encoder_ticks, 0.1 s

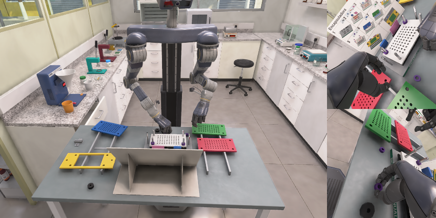R joints -31 -31 2 111 30 -54 -52, 217 -40 15, 0 0 -100, 35 94 0, 14, tips 15 29 124, 24 58 125, 7 59 125, -10 40 62, -21 40 56. L joints 8 -35 0 135 24 -71 -41, 274 155 133, 0 0 -100, -86 50 0, 29, tips 16 -25 124, 24 -69 126, 7 -69 125, -10 -40 66, -22 -39 59. Torso joints 743. Base. Camera 1283 -4 854, -85 -4 -52, -3 100 -2
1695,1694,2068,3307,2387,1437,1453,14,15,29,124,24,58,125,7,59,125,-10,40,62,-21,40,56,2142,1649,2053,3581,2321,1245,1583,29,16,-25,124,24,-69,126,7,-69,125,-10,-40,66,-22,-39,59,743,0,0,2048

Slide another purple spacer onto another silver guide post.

1694,1694,2068,3304,2388,1440,1451,0,16,42,121,23,54,124,6,54,123,-10,40,59,-20,39,54,2142,1649,2053,3581,2321,1244,1583,29,15,-24,124,24,-69,126,7,-69,125,-10,-40,65,-21,-39,59,743,0,0,2048
